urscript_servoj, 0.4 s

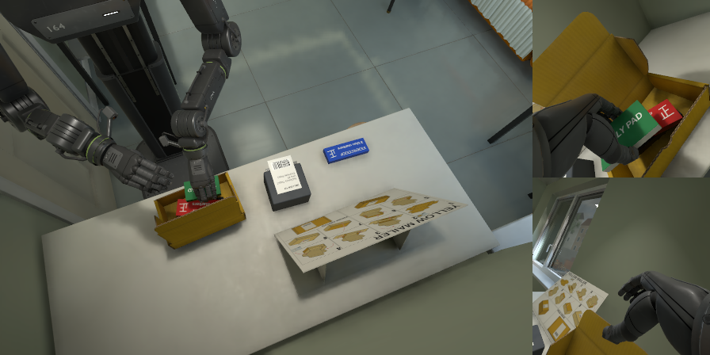R joints 6 12 -30 121 25 -40 13, 468 46 1104, 35 64 -69, 72 29 63, 52, tips 13 7 105, 18 72 105, 4 72 105, -10 72 102, -24 74 92. L joints -1 18 -32 109 -2 -62 27, 430 99 878, 3 0 -100, -98 19 -3, 54, tips 12 -9 105, 17 -77 107, 3 -74 106, -10 -75 102, -23 -82 89. Torso joints 879. Base. Camera 804 152 1740, -36 14 -92, 36 93 0
servoj([0.1031, 0.2025, -0.5260, 2.1190, 0.4356, -0.6998, 0.2206]) # right
rq_move(89) # right
set_thumb([0.013, 0.007, 0.105]) # right
set_index([0.018, 0.072, 0.105]) # right
set_middle([0.004, 0.072, 0.105]) # right
set_ring([-0.010, 0.072, 0.102]) # right
set_little([-0.024, 0.074, 0.092]) # right
servoj([-0.0229, 0.3217, -0.5524, 1.8974, -0.0344, -1.0865, 0.4737]) # left
rq_move(83) # left
set_thumb([0.012, -0.009, 0.105]) # left
set_index([0.017, -0.077, 0.107]) # left
set_middle([0.003, -0.074, 0.106]) # left
set_ring([-0.010, -0.075, 0.102]) # left
set_little([-0.023, -0.082, 0.089]) # left
set_torso([0.879])
set_base([0.000, 0.000, 0.0000])

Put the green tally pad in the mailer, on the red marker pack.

servoj([0.1006, 0.2027, -0.5265, 2.1231, 0.4344, -0.7005, 0.2210]) # right
set_ring([-0.010, 0.073, 0.102]) # right
servoj([0.0776, 0.2225, -0.5838, 1.7556, -0.0646, -1.0756, 0.4713]) # left
rq_move(131) # left
set_thumb([0.011, -0.027, 0.102]) # left
set_index([0.017, -0.075, 0.108]) # left
set_middle([0.004, -0.064, 0.104]) # left
set_ring([-0.011, -0.071, 0.102]) # left
set_little([-0.023, -0.083, 0.089]) # left
set_base([0.000, 0.000, -0.0002])
